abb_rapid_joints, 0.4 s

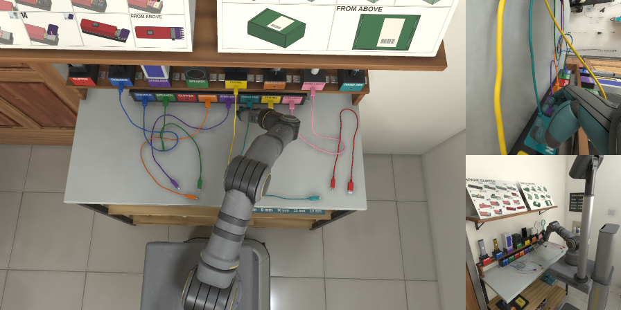R joints 16 65 -12 75 -94 -60 -10, 619 -90 30, 71 1 -70, -3 100 -1, 6, tips 15 25 91, 15 49 92, 5 37 60. Torso joints 578. Base. Camera 117 -52 1145, 29 1 -96, 2 -100 0
MoveAbsJ [16.3,64.7,-11.7,74.8,-93.7,-59.5,-9.6], vmax, fine, tool0;
g_MoveTo 5.7;
Set_thumb [15.0,24.7,91.0];
Set_index [15.2,49.5,92.1];
Set_middle [5.2,36.5,59.7];
Set_torso [578.2];
Set_base [0.0,0.0,0.0];

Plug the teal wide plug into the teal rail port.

MoveAbsJ [16.4,65.5,-11.8,73.2,-93.9,-59.7,-8.8], vmax, fine, tool0;
g_MoveTo 0.0;
Set_thumb [18.0,49.6,74.9];
Set_index [21.2,27.5,74.0];
Set_middle [5.2,36.5,56.2];
Set_base [0.1,0.0,0.0];
